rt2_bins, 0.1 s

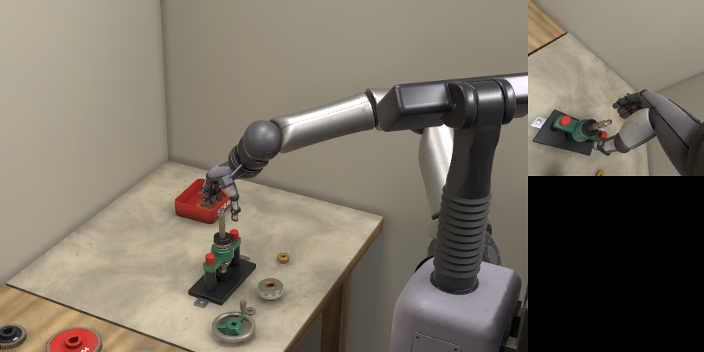R 539 -178 1022, 0 0 -100, 94 -34 0, 60, tips 13 3 104, 18 76 106, 4 76 105, -10 76 102. Base. Camera -151 1012 1848, 40 -78 -48, -89 -46 1

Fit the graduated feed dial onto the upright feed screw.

0 116 127 134 129 129 136 65 128 128 128 128 128 128 128 128 128 128 128 128 128 128 128
